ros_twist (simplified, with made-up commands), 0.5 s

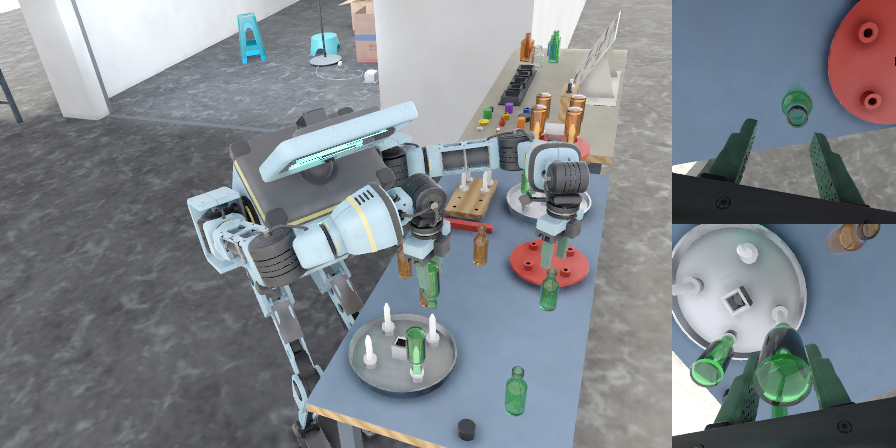R 482 77 215, 1 5 -100, -36 93 5, 40. L 543 385 161, 1 -7 -100, -16 99 -7, 50. Base. Camera 1263 -502 995, -76 36 -54, 49 87 -11

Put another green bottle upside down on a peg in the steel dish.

right_twist: {linear: {x: -0.001, y: 0.005, z: -0.019}, angular: {x: -0.08, y: 0.01, z: -0.02}}
right_gripper: {position: 0.031}
left_twist: {linear: {x: -0.010, y: 0.015, z: -0.024}, angular: {x: 0.08, y: 0.00, z: 0.00}}
left_gripper: {position: 0.050}
cmd_vel: {linear: {x: 0.000, y: 0.000}, angular: {z: 0.000}}
